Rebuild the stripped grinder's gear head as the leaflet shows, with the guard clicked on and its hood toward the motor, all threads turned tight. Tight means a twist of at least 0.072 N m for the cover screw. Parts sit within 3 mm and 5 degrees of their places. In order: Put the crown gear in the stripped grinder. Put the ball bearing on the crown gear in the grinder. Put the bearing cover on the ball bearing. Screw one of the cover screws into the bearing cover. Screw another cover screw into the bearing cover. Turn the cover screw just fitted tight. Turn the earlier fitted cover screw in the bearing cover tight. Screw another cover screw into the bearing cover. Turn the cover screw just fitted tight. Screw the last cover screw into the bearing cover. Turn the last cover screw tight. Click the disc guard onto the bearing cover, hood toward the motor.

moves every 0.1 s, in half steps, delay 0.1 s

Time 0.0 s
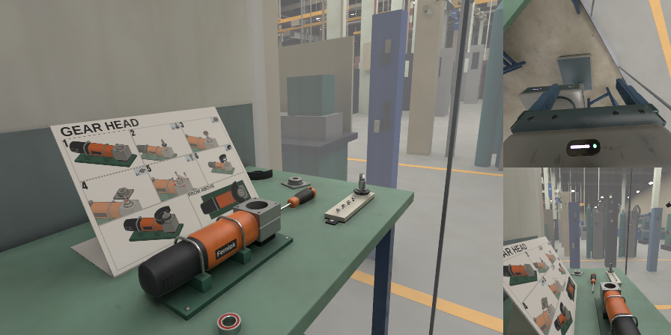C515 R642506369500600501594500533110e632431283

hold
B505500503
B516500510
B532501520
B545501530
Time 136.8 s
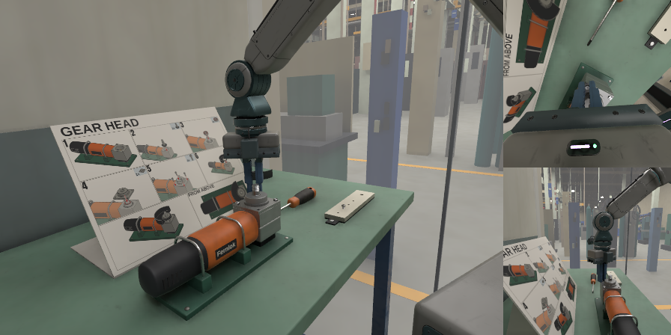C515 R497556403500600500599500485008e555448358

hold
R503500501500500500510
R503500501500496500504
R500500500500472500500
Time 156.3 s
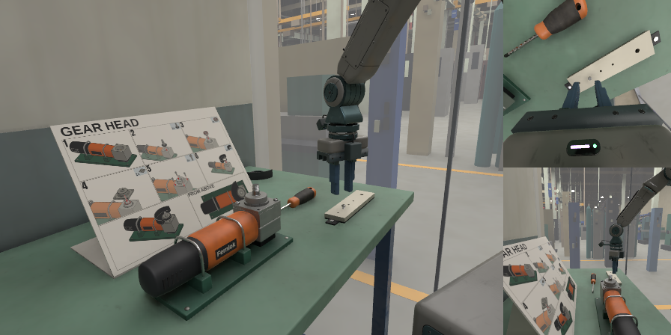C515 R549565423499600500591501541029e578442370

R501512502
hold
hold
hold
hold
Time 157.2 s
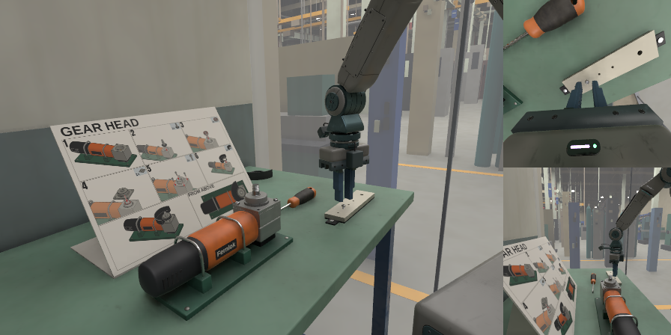C515 R550570424500600500591500541019e577444373

R500518500
R500512500
R500506500
hold
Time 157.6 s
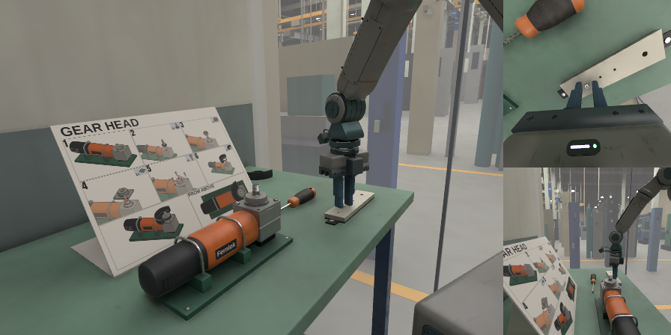C515 R550574424500600500591500541019e575446375

hold
R500500500500500500481
hold
hold
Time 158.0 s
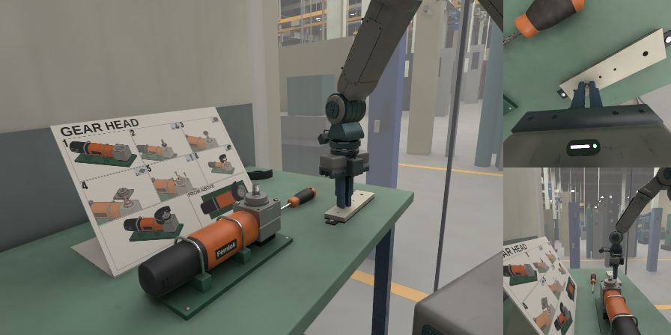C515 R550574423500600500591500541008e575446375

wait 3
R500488500
R500472500
R497450499
R494434496
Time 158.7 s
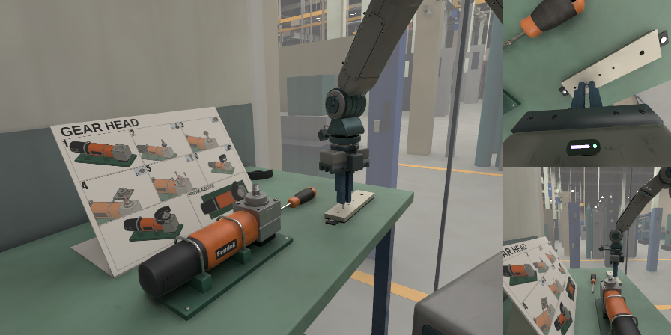C515 R550570423500600500591500541008e576445374

R474430481
R453436464
R433452449
R426466441500500500500
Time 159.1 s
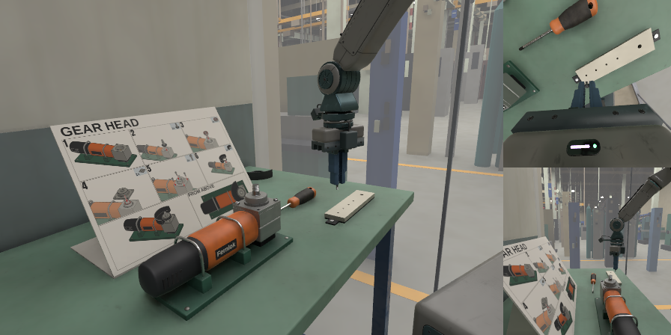C515 R543556418500600500591500541008e579439364

R422476438
R419480437
R419482437
R419482437500500500500
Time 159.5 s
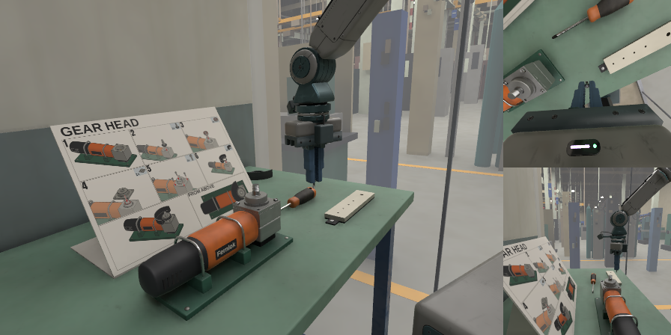C515 R527551405500600500591500541008e576438357

R419482437
R419482437
R423486440
R429490444
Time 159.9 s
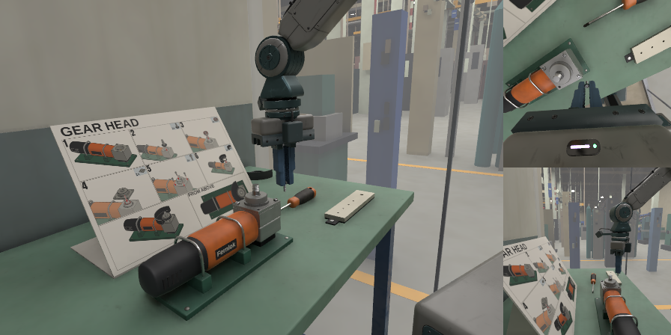C515 R510547392500600500591500541008e571438353

R440498454
R456504465
R477512482
R492516493
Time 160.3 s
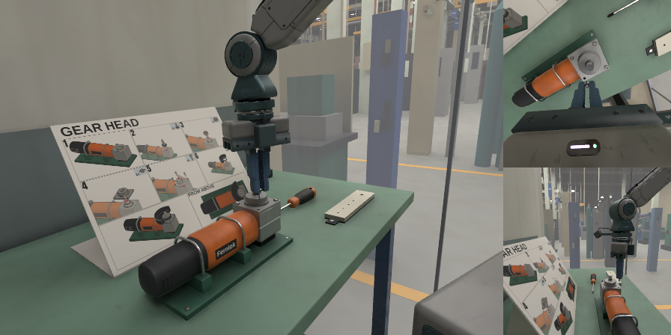C515 R498547383500600500591500541008e565440351

R500512500
hold
hold
hold
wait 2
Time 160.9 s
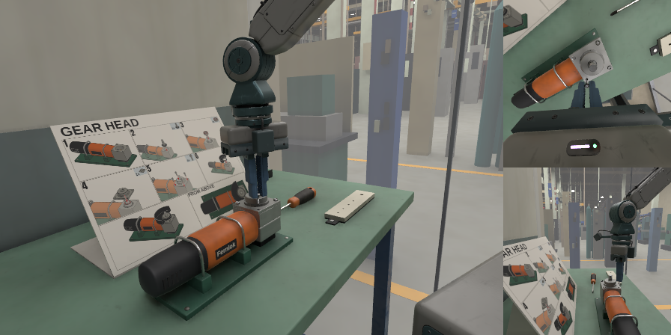C515 R498549383500600500591500541008e564441351

R501502502
R499506503
R500510500
R500510500
R500510500
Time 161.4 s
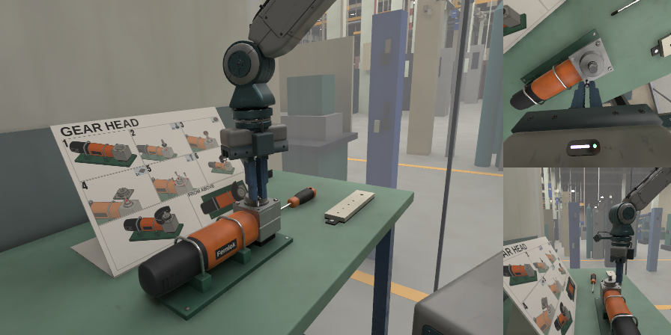C515 R498551383500600500591500541008e563441352

R500510500
R500512500
R500512500
R500512500
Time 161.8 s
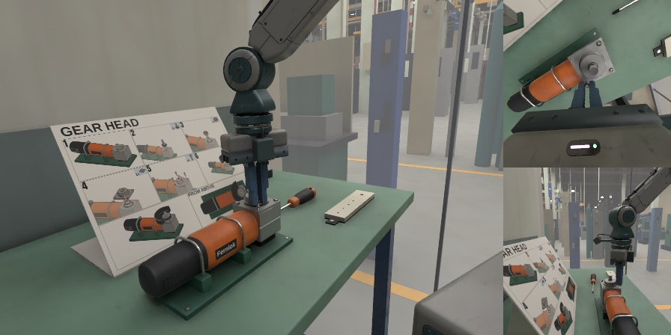C515 R498553383500600500591500541008e562442352

R500512500
R500500500
hold
hold
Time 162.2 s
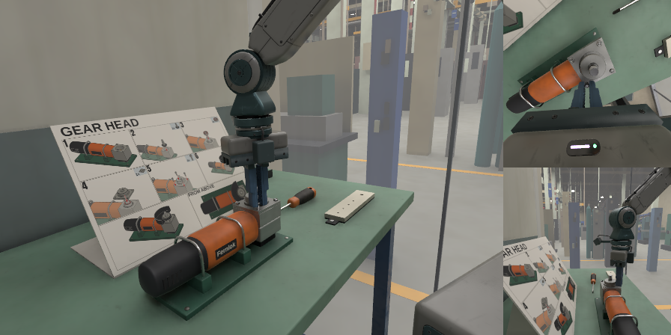C515 R498553383500600500591500541008e561442352

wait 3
R501502502
R502502504
R499502503
hold
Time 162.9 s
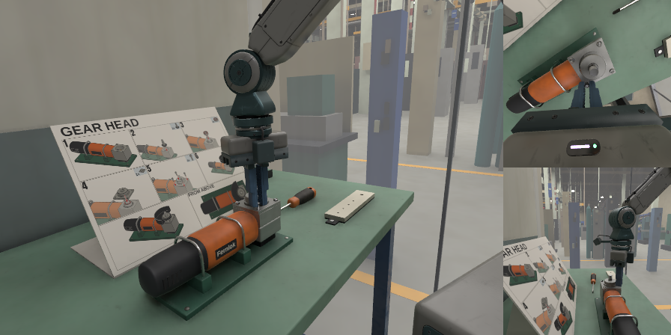C515 R498554383500600500591500541008e561442353

R499502498
R500502496
hold
R503502497
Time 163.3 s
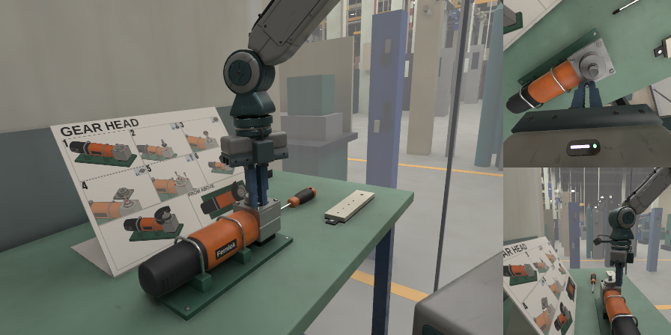C515 R498554383500600500591500541008e561442352

R504502500
hold
R503500503
R502500504
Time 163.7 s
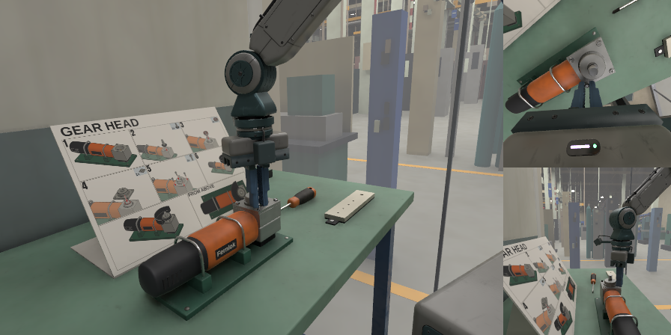C515 R498554383500600500591500541008e562442352

R501500502
R498500501
hold
hold
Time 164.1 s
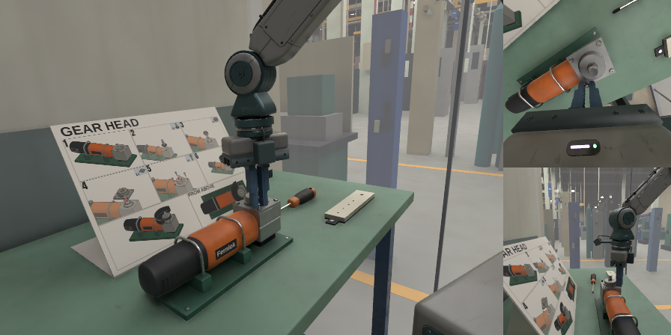C515 R498554383500600500591500541008e561442353

hold
R500502500
R500506500
R500510500
R500510500
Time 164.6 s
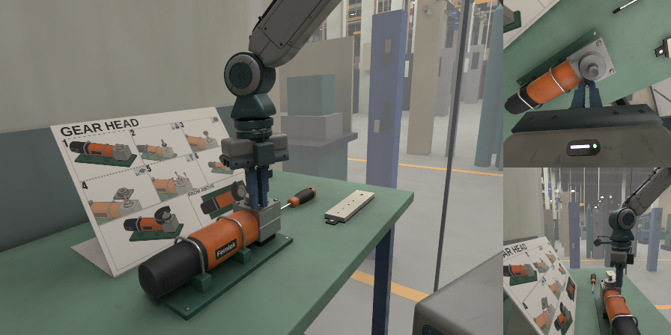C515 R498555383500600500591500541008e561442353

R500508500
R500500500
hold
hold
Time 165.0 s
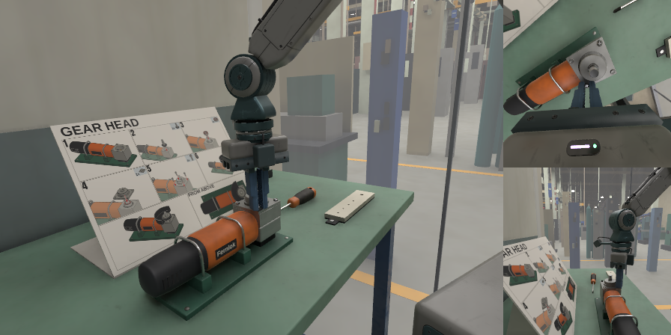C515 R498555383500600500591500541008e561443353

hold
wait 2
R501500502501514502500
R501502502501528502500
R501502502500544500500
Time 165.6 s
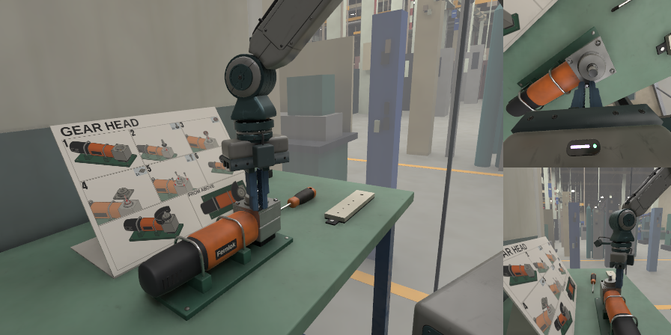C515 R498555383499600500594500535008e561443353

R501502502500552500510
R501502502502538499504
hold
R500500500500502500500
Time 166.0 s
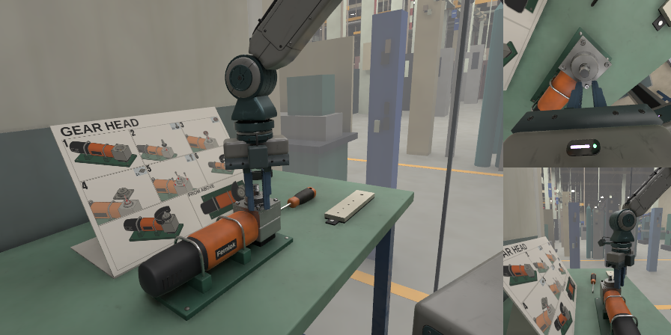C515 R498556383500600501600500507012e560443351

R497500499
R487498501
R478496499
R480496489
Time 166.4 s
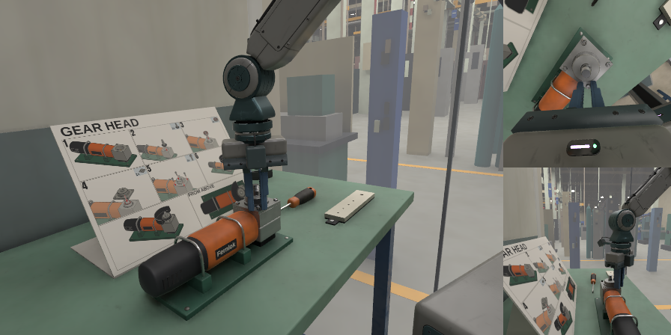C515 R497556383500600500600500507013e559443351

R487496482
R509498485
R526500495
R528500514
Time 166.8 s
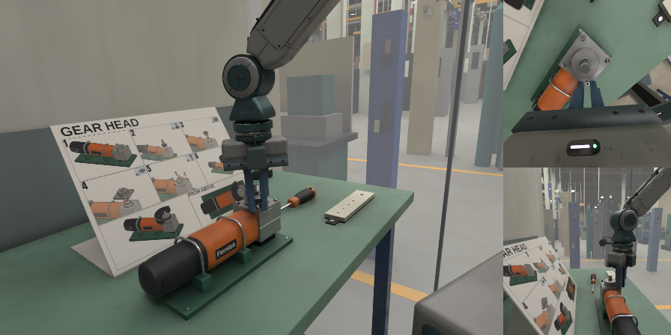C515 R498555381500600501600500507012e559443350

R513500525
R489498520
R469498505
R469498485
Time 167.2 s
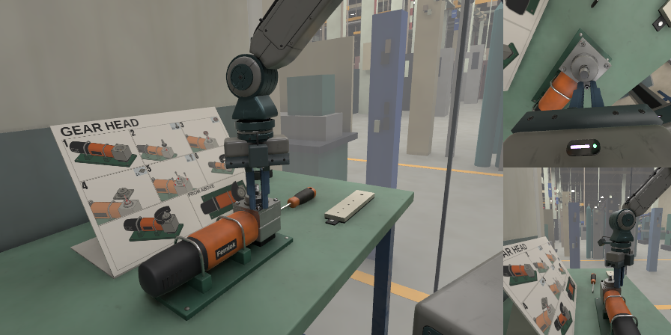C515 R498555384499600500600501508012e560442351

R483498472
R510500478
R533502492
R533504516
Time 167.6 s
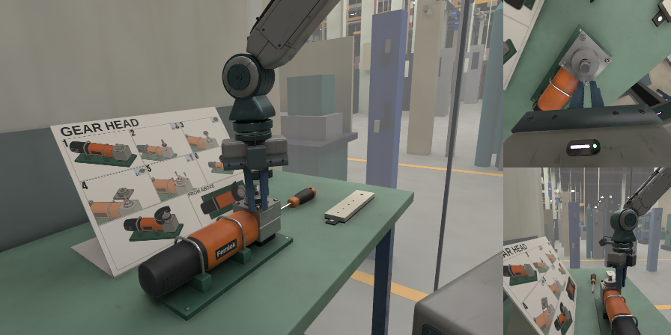C515 R499555381500600501600500507012e560442350

R519502527
R492500521
R468498508
R468498488501502497500
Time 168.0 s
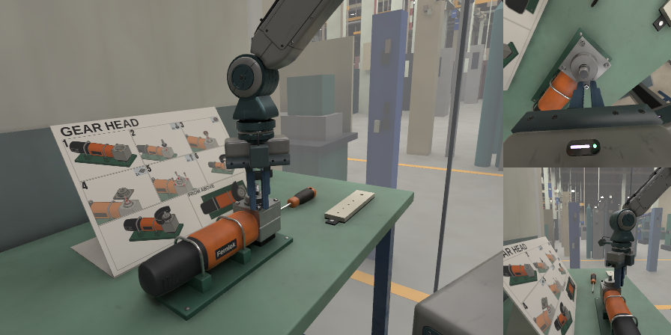C515 R498555384499600500600501508012e560442351

R482498475
R510500478
R533502492500498504500
R533502514
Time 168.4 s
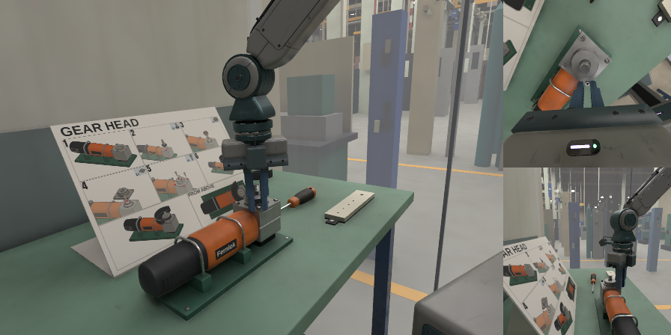C515 R499555381500600501600500507012e559443350

R519502527
R492500521
R468498508
R467496486501502497500
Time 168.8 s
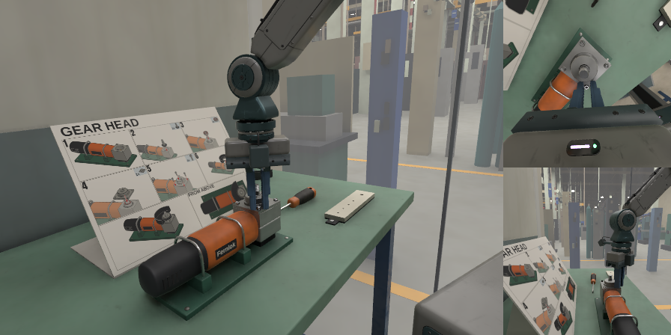C515 R498555384499600500600501508012e560442351

R483498472
R510500478
R533502492499498503500
R533502516
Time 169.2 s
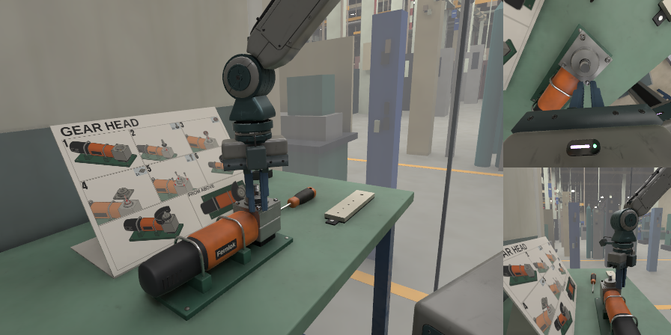C515 R498555381500600501600500507012e559442350

R519502527
R493498523
R468496508
R467498486501502497500
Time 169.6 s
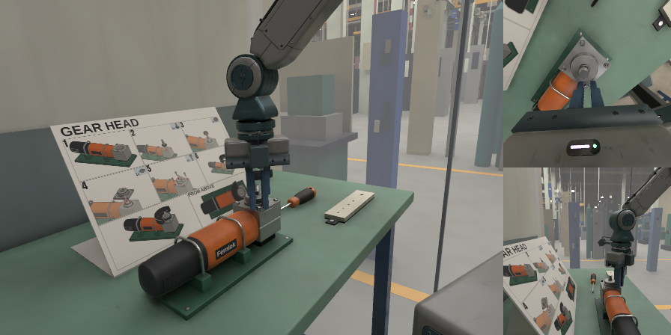C515 R498555384499600500600501508012e560442351

R483500472
R510502478
R534502493500498504500
R534504513
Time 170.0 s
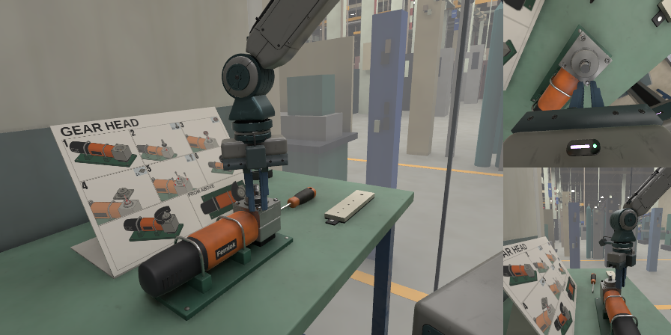C515 R499555381501600501600499507012e559443350

R520502526
R506504524
R497506512500504496500
R497506503
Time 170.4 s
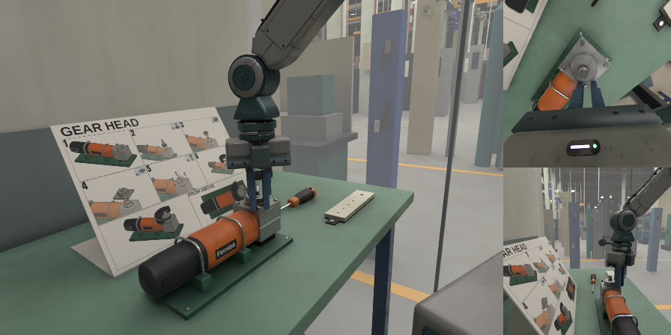C515 R498556383498600500600502508013e561442351

R498504501501502497504
R500502500
R499502498500498500500
hold
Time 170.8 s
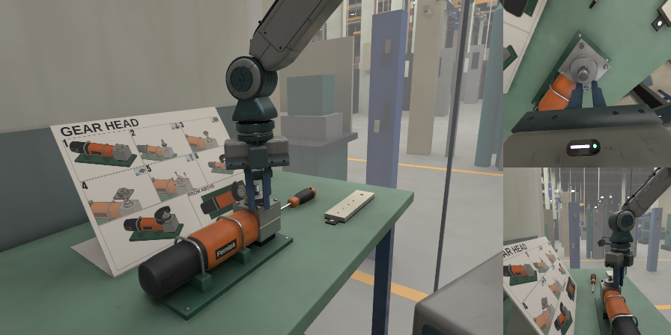C515 R498556384499600500600500507016e560443351

hold
R483500497500500500496
R471496493
R475496483
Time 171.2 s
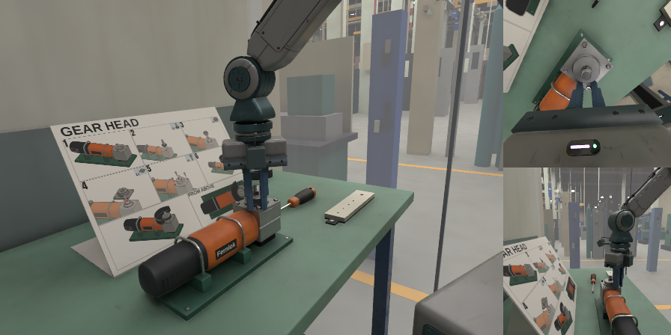C515 R497556384500600500600500507014e559443351

R483496472
R510500478
R532502494
R534502518
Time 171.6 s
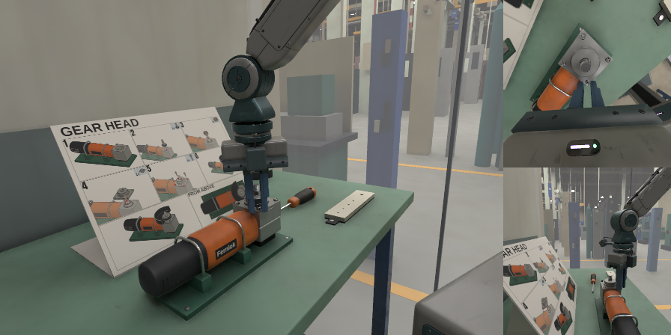C515 R498556380500600501600500507012e559443350

R518500529
R491498524
R466496513
R468498488501502497500
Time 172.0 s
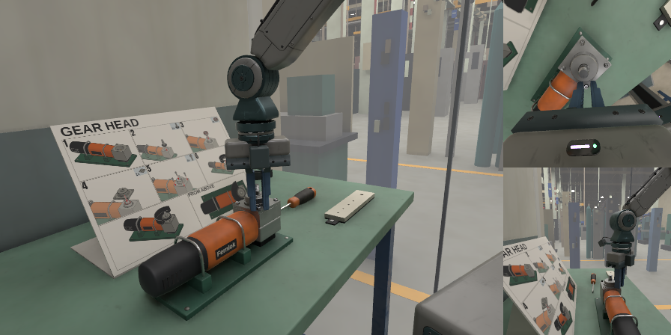C515 R498556384499600500600501508012e560442351

R484498474
R510500478
R533502492
R534502513499498503500
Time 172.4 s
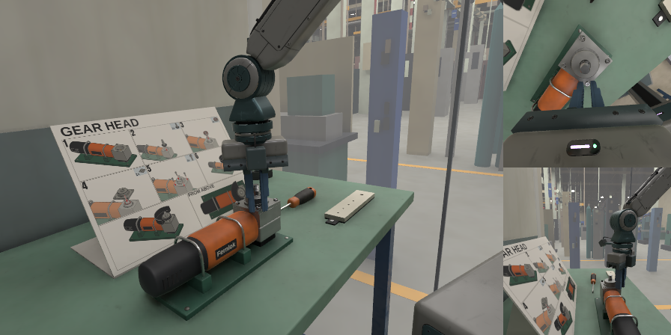C515 R498556381500600501600500507013e559443350

R519502527
R492500521
R468498508500504496500
R467496486
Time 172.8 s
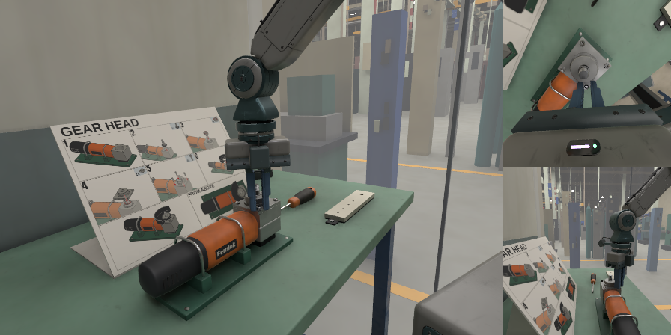C515 R498556384499600500600501508012e560442351

R483498472
R510500478
R533502492500498504500
R533502516
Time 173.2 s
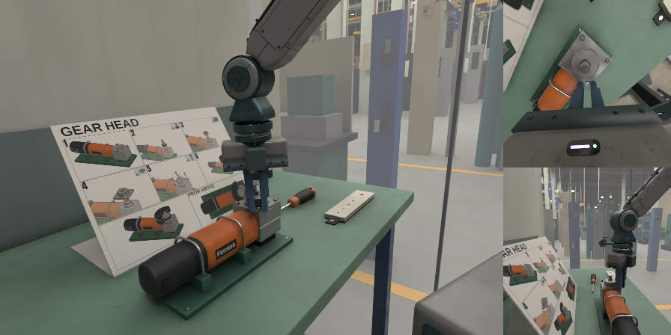C515 R499556381501600501600499507012e559443350

R519500527
R491498524
R464496514
R468498488501502497500
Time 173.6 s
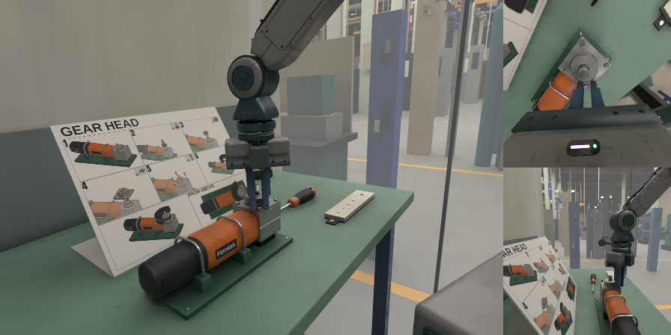C515 R498556384499600500600501508013e560442351

R483498472
R510500478
R533502492
R533502516499498503500
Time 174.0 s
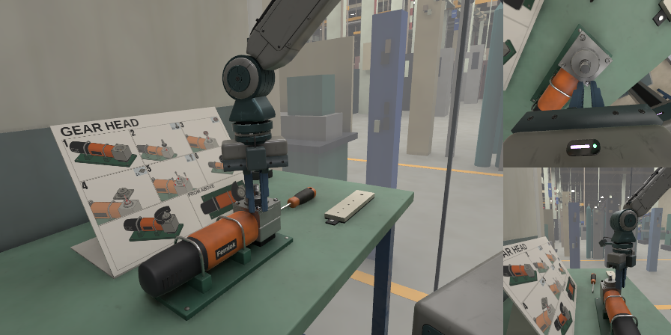C515 R498556381500600501600500507013e559443350

R519500527
R492498521
R468498508500504496500
R466498489
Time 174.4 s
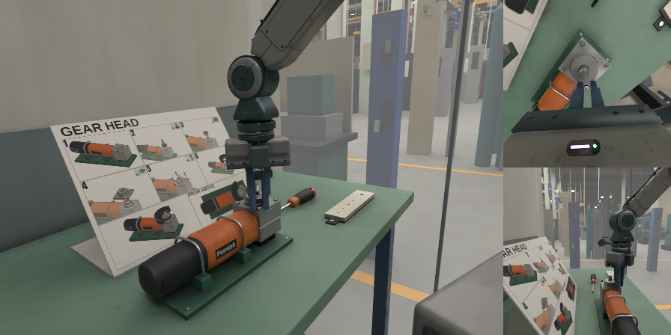C515 R498556384499600500600501508012e560442351

R478498479
R479498479502498504500
R478498481
R478498486
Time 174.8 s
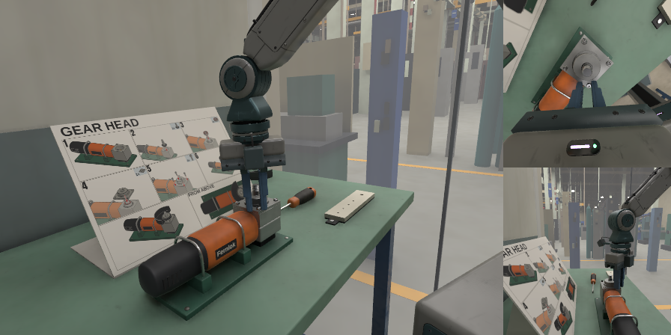C515 R497556382502600501600498507016e558444350

R477498488498498505506
hold
R477498493
R477498493
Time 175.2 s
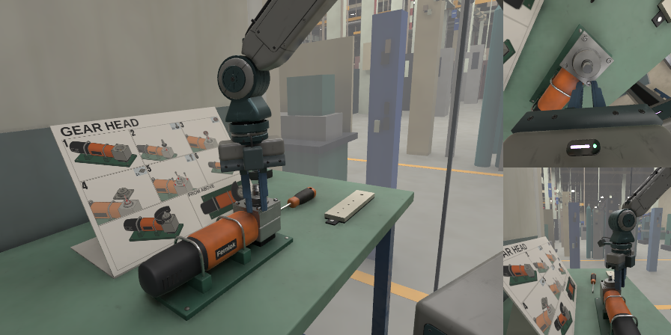C515 R497556381503600501600497507016e557444350

R488500497
R502500499
R505502502501488506500
R506502504499474503500
